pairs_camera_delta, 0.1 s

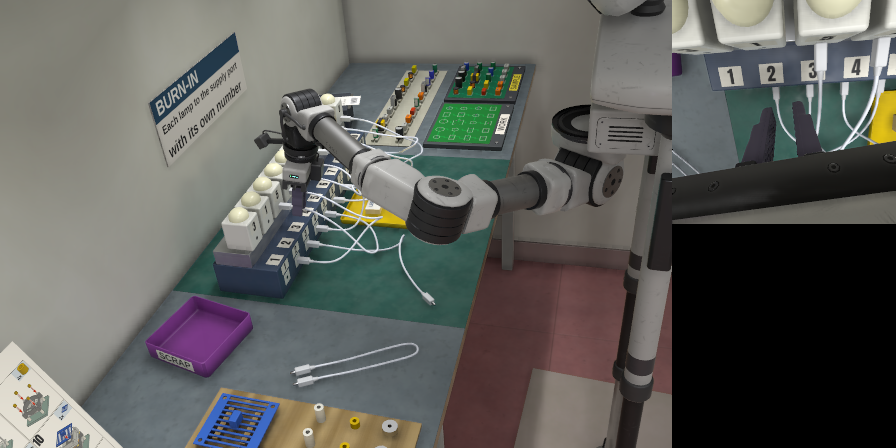R -76 -37 1452, -5 81 59, 18 -57 80, 20. Base. Camera 926, -13 -82 -56

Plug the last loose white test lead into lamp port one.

position x=+2 y=+48 z=-43 rotation rx=-0.8 ry=-3.4 rz=-2.9 | base forward=+0 left=+0 turn_left=+0.0
